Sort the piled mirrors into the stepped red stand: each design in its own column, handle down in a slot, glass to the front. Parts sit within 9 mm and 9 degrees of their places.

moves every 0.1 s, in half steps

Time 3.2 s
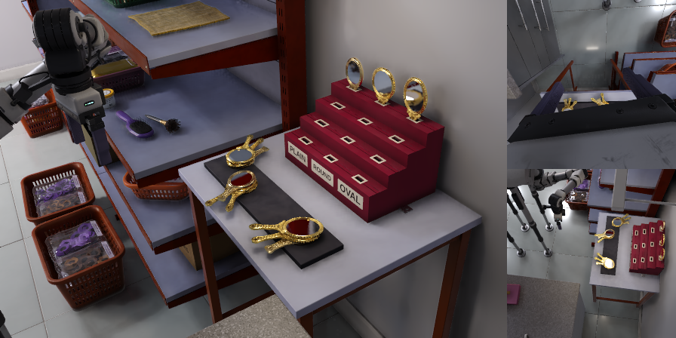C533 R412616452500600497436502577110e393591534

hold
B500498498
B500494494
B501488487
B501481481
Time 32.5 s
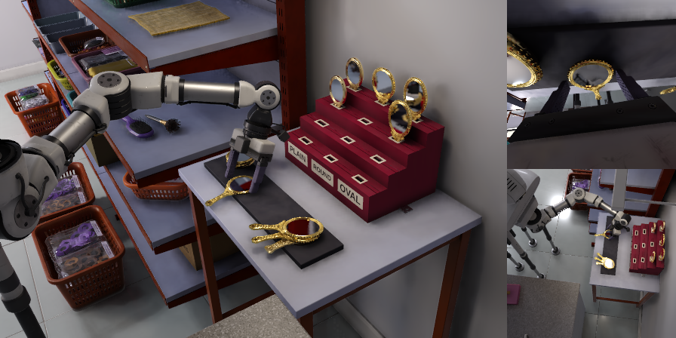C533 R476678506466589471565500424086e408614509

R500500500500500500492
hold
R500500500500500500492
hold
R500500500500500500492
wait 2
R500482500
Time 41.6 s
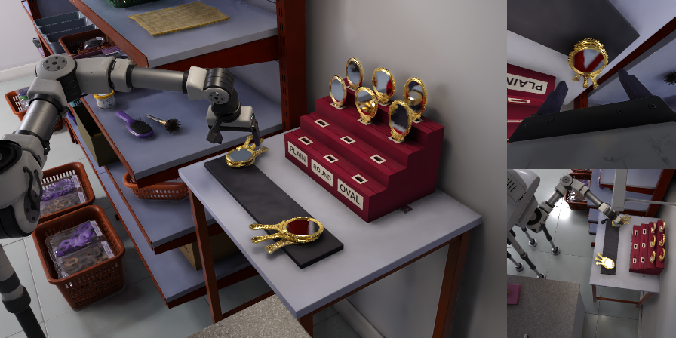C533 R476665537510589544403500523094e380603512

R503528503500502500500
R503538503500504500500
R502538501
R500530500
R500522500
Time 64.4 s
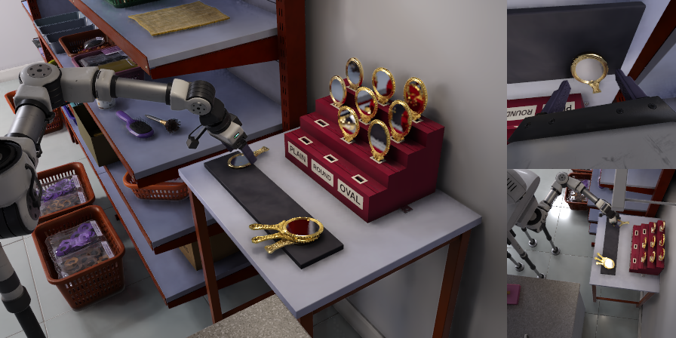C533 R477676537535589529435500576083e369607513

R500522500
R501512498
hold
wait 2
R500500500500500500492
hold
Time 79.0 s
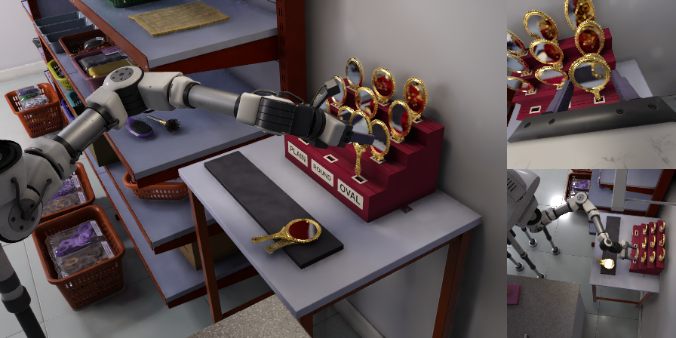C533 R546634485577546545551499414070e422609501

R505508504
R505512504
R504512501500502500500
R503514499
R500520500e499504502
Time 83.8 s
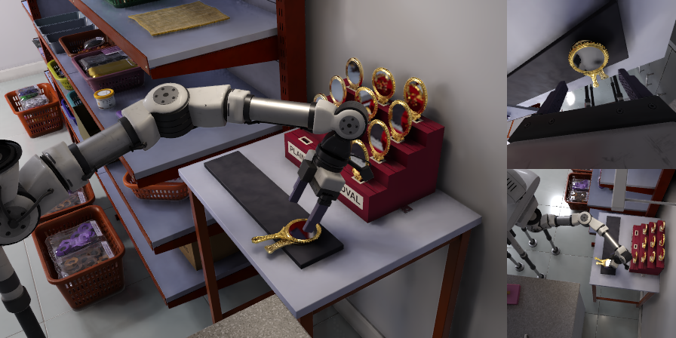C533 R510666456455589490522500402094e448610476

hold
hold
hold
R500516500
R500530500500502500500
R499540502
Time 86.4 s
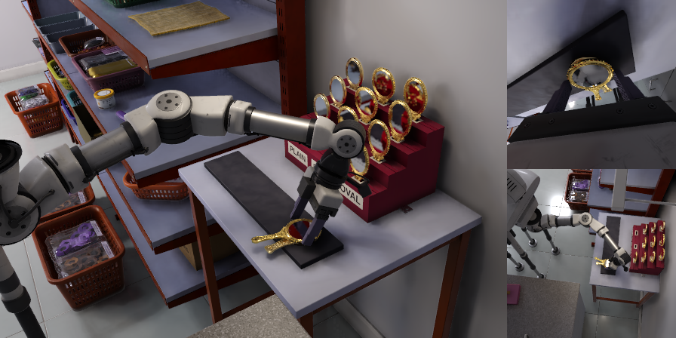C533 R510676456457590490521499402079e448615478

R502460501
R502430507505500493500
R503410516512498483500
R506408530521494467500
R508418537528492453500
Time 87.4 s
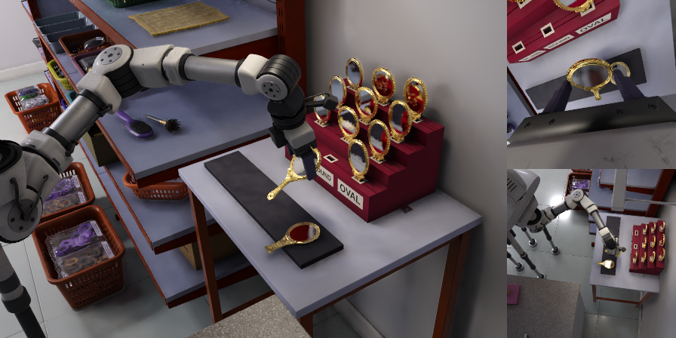C533 R514644474523594524538514408079e421595496

R516462568523492438500e419518553
R517466570521492437500e418510544
R519470571520494435500
R525474573519496437500
R532478576516496440500
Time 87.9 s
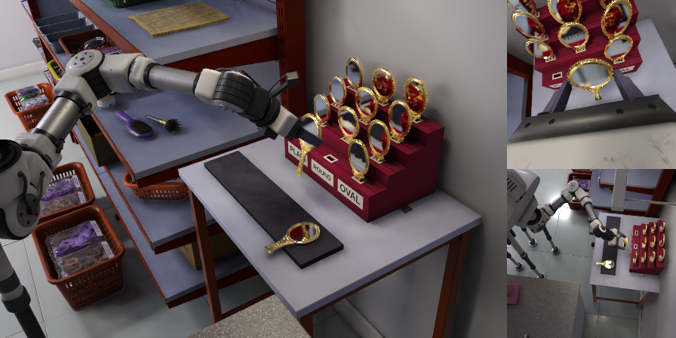C533 R519636493567562541549505413079e401600508

R546484578511498453500
R559490579509500469500
R558498564505500485500
R545504540
R525504518
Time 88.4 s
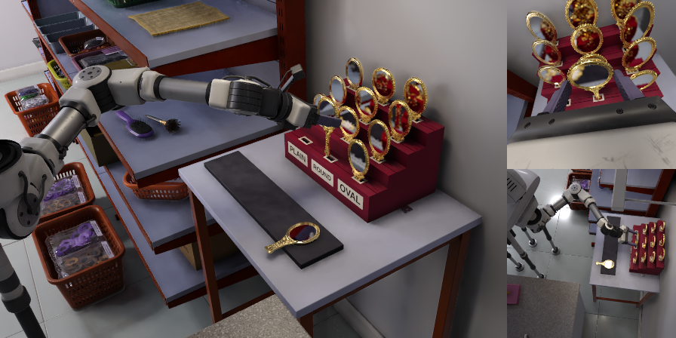C533 R532634508577546544550499414079e401610511

R508502507
hold
R500500500501500498500
hold
hold
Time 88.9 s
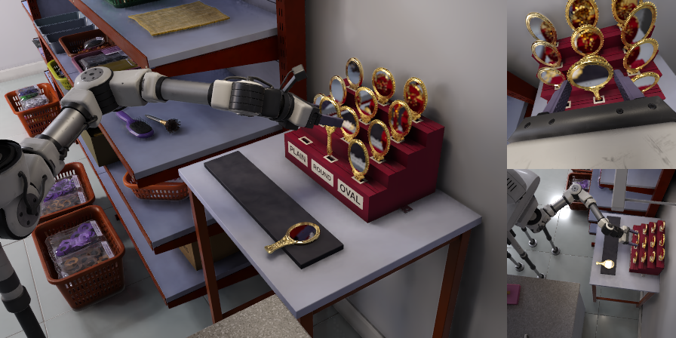C533 R532635509577545544550499413079e401611511

hold
R502502501
R506506502e505498498
R506510502e505498498
R504510501
R500514500
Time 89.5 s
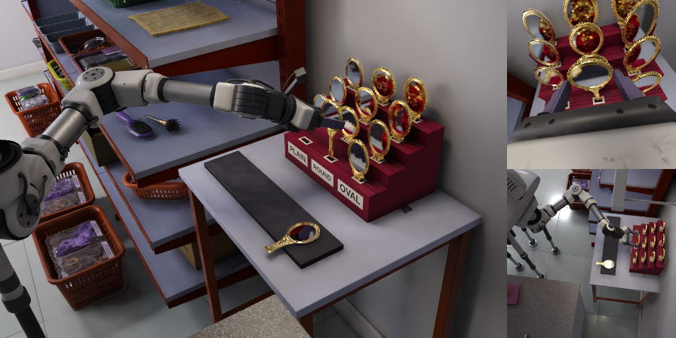C533 R533636509577545544550499413079e402611510

R500522500
R500530500
R500536500
R500540500
R498544499
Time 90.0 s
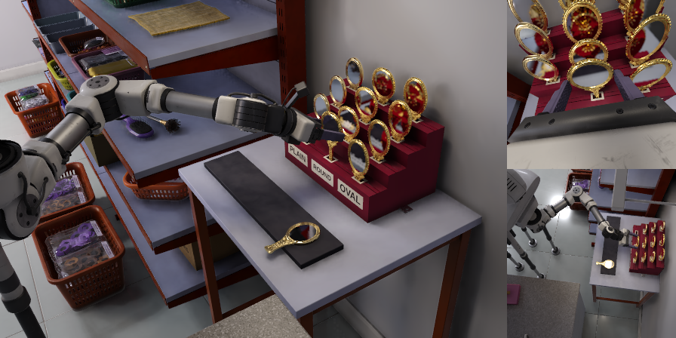C533 R533646509577545545550499414079e403616511

R498544499
R500538500e497518503
R500526500
R500516500
hold
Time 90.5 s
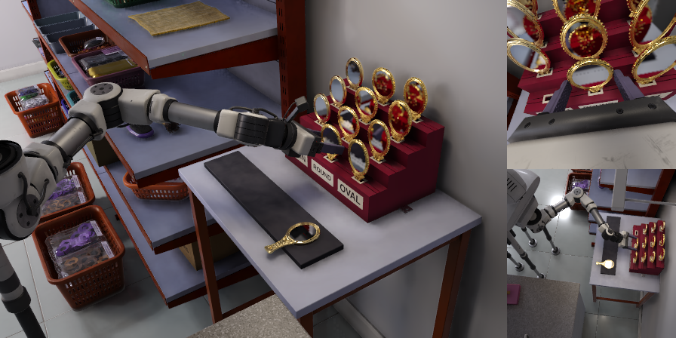C533 R533653509577545544550499414079e403621512

R500502500
hold
hold
R500500500500500500513
hold
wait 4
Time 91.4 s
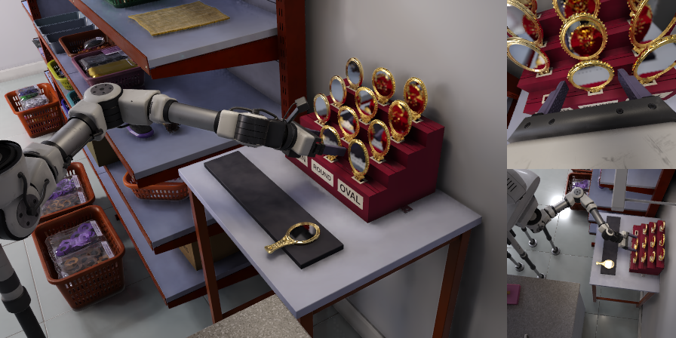C533 R533653509577545544550499414092e403621512

hold
hold
hold
hold
hold
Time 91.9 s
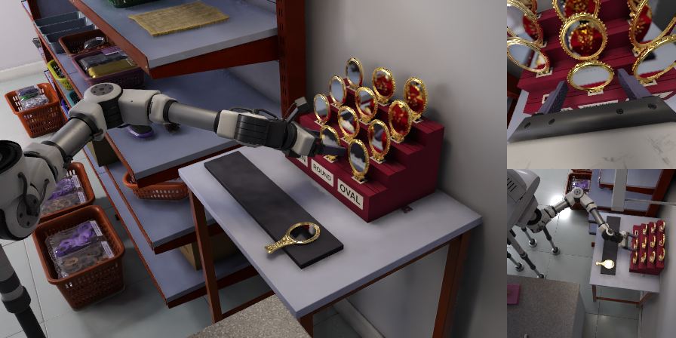C533 R533653509577545544550499414092e403621512

hold
hold
R484488490
R467476479
R445460465499500502500
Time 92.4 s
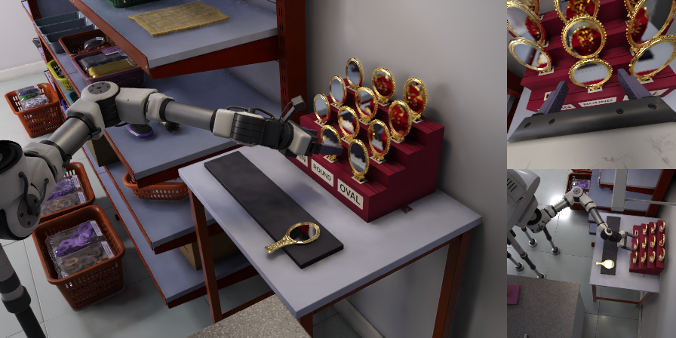C533 R531652508577545544550499414092e400620512

R431452451495500507500e456450505
R429452438487500523500e470426495
R434460429477500540500
R450472426468500552500
R463482427467498556500
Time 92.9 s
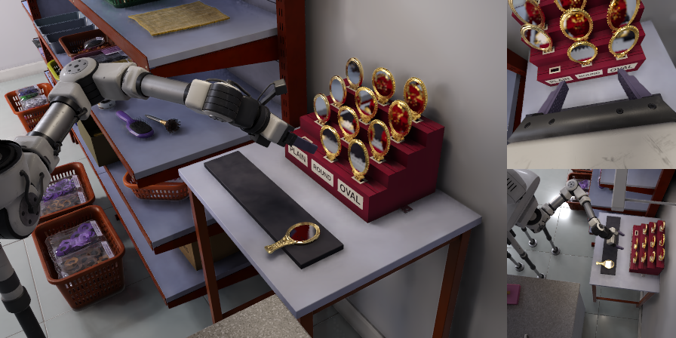C533 R514641492564568536550499414092e396604510

R478492422466500558500
R487500419465500560500
R495510420464500559500
R499518421466498558500
R501530426466498558500
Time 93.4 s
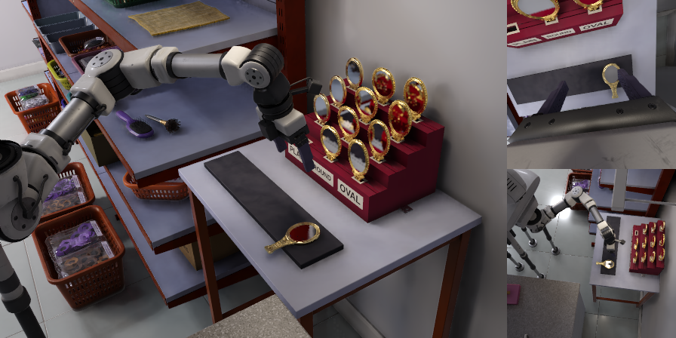C533 R510642471520598510552498414092e417599500

R501542432466500558500
R502556443467500556500
R500566453469500555500e585544442
R500578466473498550500e572538443
R500584477479498539500e556538452
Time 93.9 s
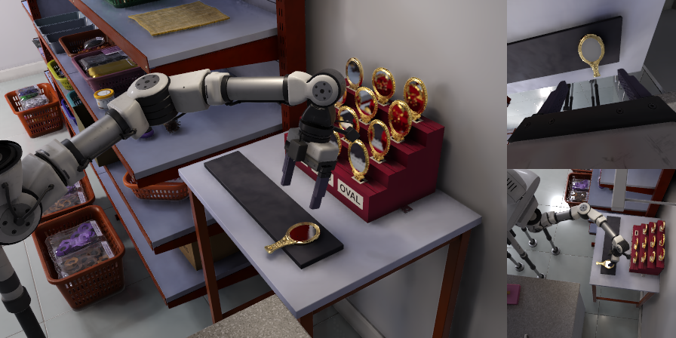C533 R511656457471594482552499415092e440609486

R500574489487498523500
R499556496495500509500
R500530500
hold
hold
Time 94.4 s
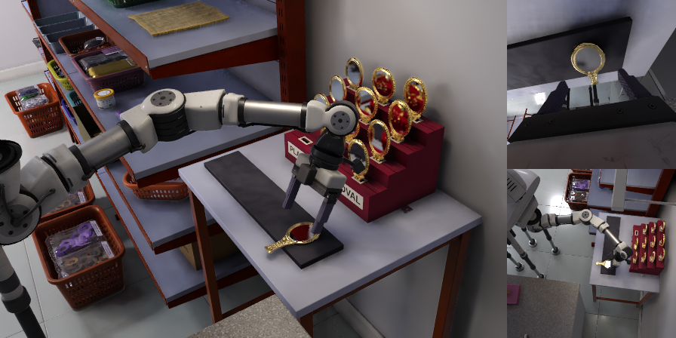C533 R511668456461589476552500415092e444616482

hold
hold
R500514500
R500530500500502500500
R497540501
R498538499500502500500
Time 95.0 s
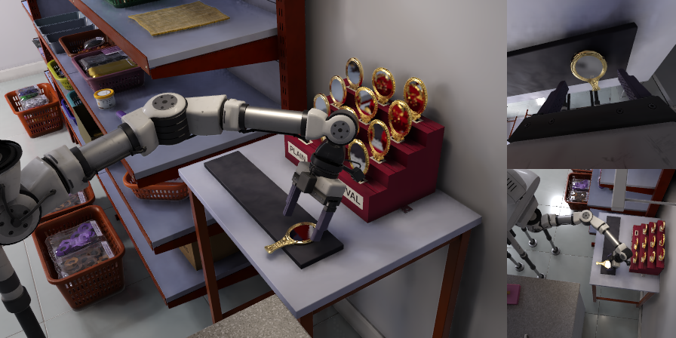C533 R510674456461589476552500414092e445618483

R500532500
R500524500
R499512502
hold
R500500500
hold
R500500500500500500492
hold
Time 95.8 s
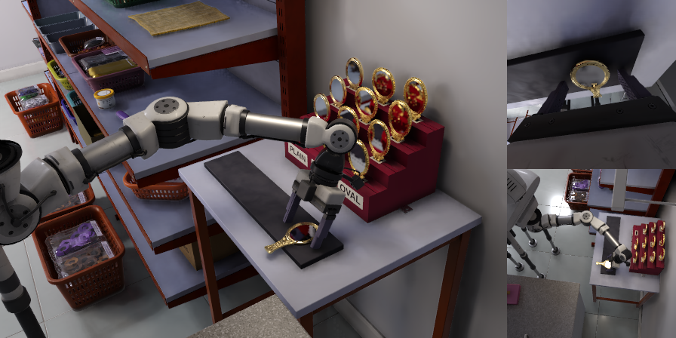C533 R510679456461589476551500414092e445621483

hold
hold
R500500500500500500492
hold
R500500500500500500492
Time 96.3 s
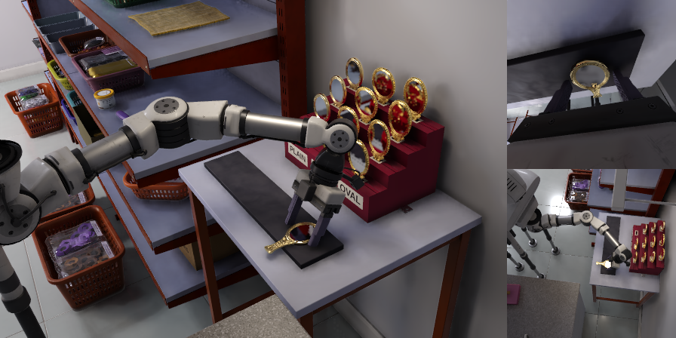C533 R510678456461589476551500414076e445621483

hold
R500500500500500500492
hold
hold
hold
R502482501500500500492
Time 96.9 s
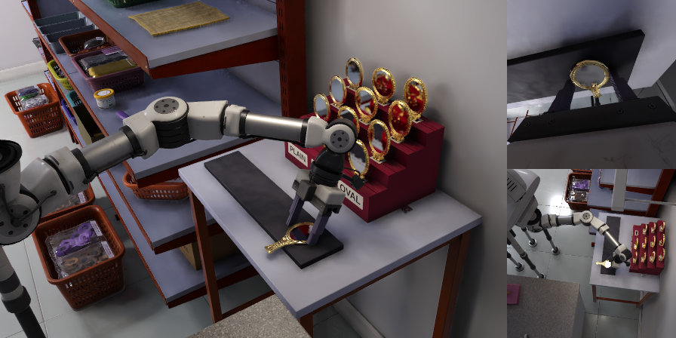C533 R510678456461589476551500414066e445621483

R501462504501500498500
R499438521505500491500
R494426540511500483500
R493424559518500468500
R492434569525500456500
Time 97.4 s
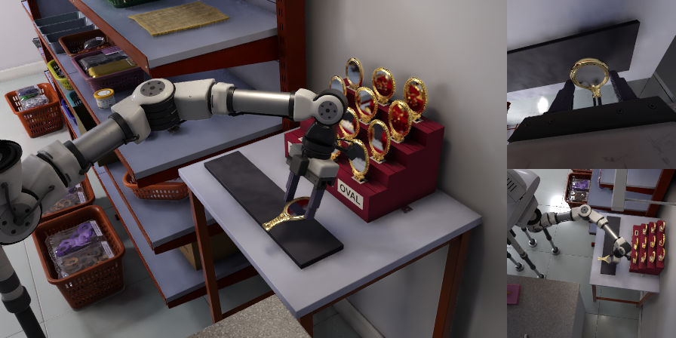C533 R510666461469593481551500414066e437610489

R490444573529500449500
R490450573530500447500
R490456573530502447500e393466553
R490456575530502447500e393490553
R491460578530500447500e394500546
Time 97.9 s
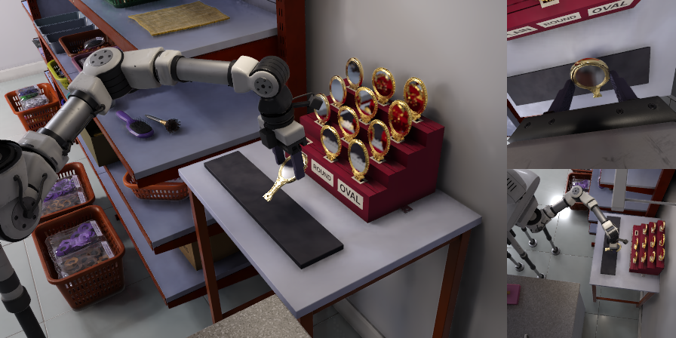C533 R507651482519598510551499414066e410598503

R493462578531500445500e397520543
R493464578533500446500e401530538
R494464581533500446500
R498464582533500446500
R503468586530500447500
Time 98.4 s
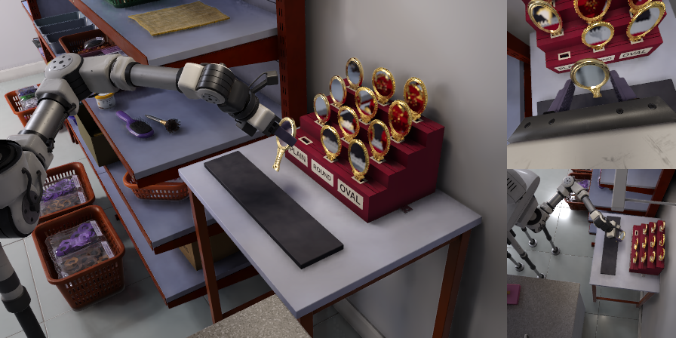C533 R505641503561571535551499414066e385603512

R514472597525500454500
R527478608521500465500
R543490605514500480500e502536507
R554506590e531522503
R554514562e542516501
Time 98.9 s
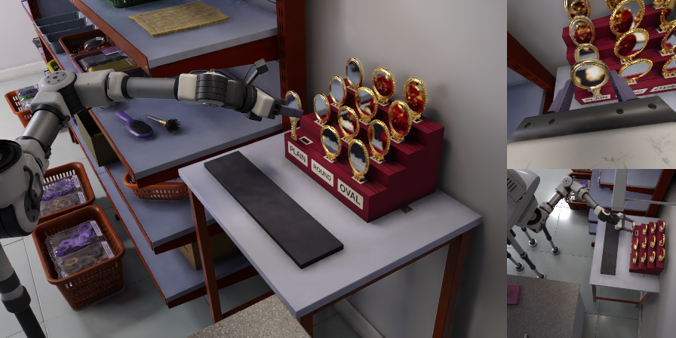C533 R512637526577547544550499414066e379614515

R543516535e539514499
R522512515e522508499
Re509500499
hold
hold
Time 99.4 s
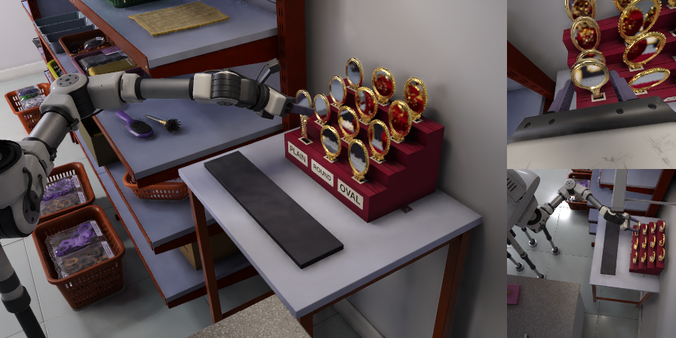C533 R519640533577547544551499414066e384615515

hold
R504508501
R506516502501502498500
R504522501
R500524500
R499526497
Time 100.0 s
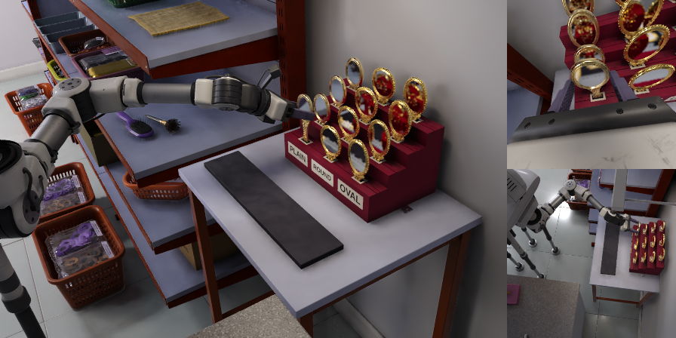C533 R520644533577546544550499413066e385619515

R501528498
R500530500
R500532500
R500532500e502512501
R500528500e502514501
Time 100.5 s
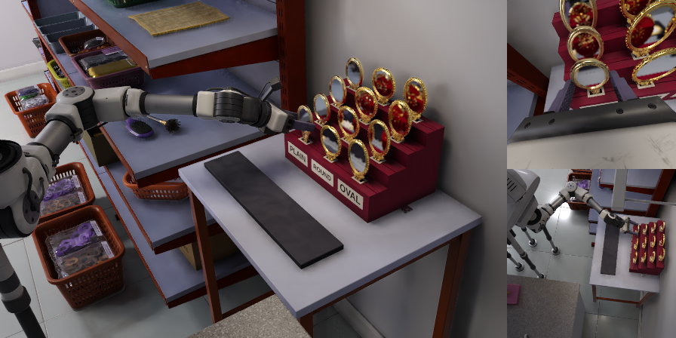C533 R520652533577546544550499413066e385624516

R500520500e502514501
R500514500e500508500
R500508500e500502500
Re500502500
hold
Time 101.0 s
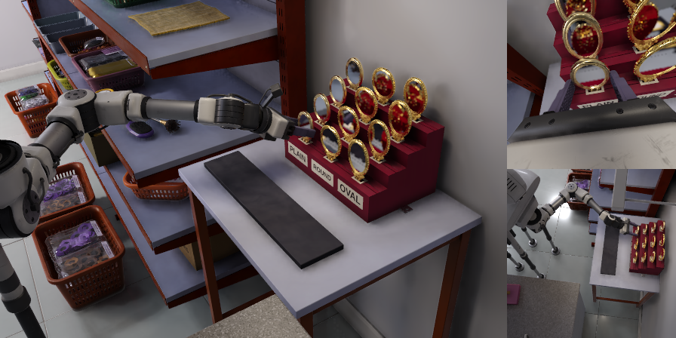C533 R520655533577546544550499413066e385625516

hold
R500500500500500500517
hold
hold
hold
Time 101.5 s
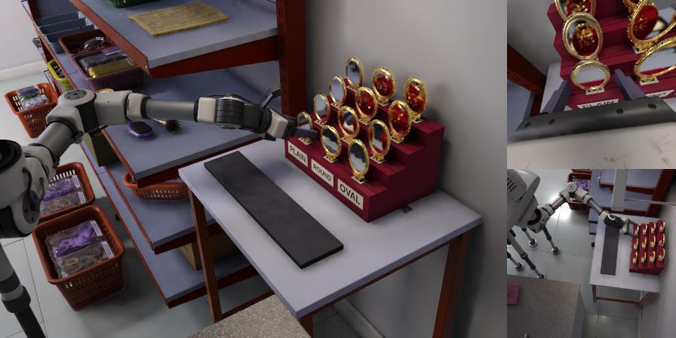C533 R520655533577546544550499413083e385625516

hold
hold
R499498497
R489492494
R477480487
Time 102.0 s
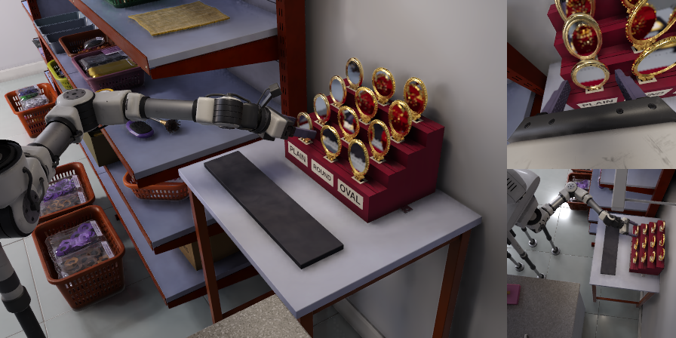C533 R518654532577546544550499413083e384625516

R459464479
R445452469
R436444464e441460498
R436444464e443454494
R447454470e453466494
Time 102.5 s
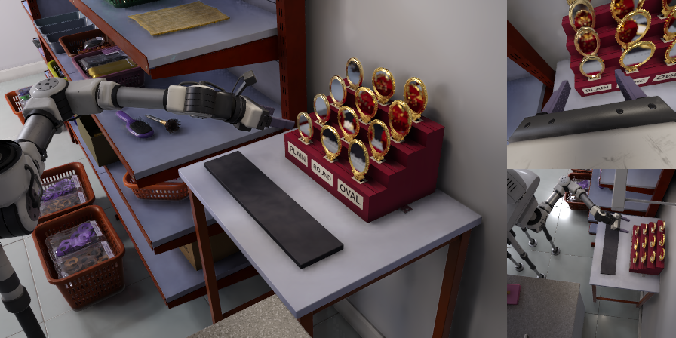C533 R504641524577546544550500413083e372617515

R465470479e470482495
R483486489e484486496
Re496494499
hold
hold
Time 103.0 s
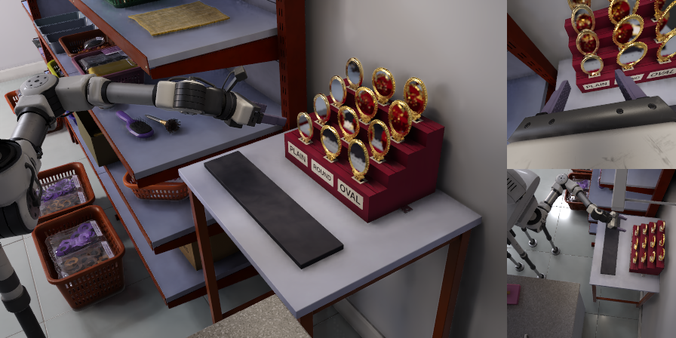C533 R500639522577546544550500413083e367615515

hold
hold
hold
hold
hold
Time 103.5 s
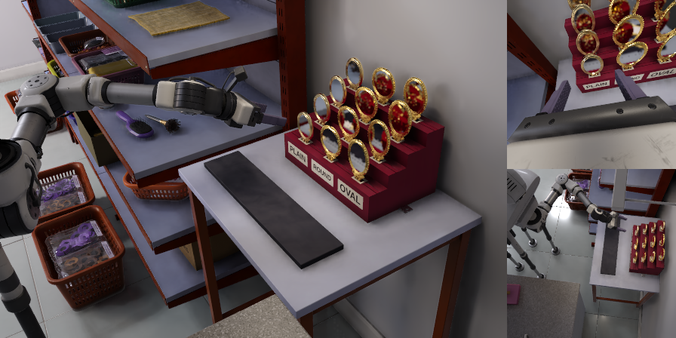C533 R500639522577546544550500413083e367615515

hold
hold
hold
hold
hold
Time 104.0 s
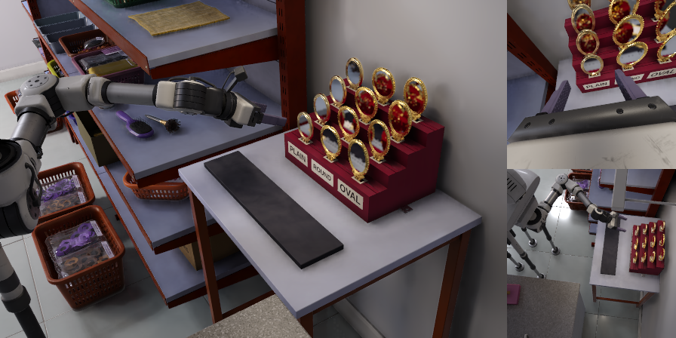C533 R500639522577546544550500413083e367615515

hold
hold
hold
hold
hold
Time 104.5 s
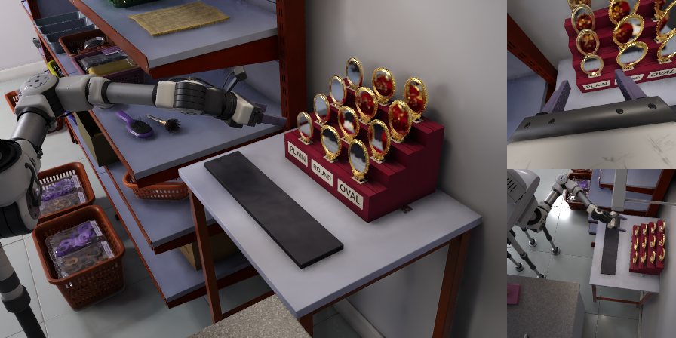C533 R500639522577546544550500413083e367615515

done
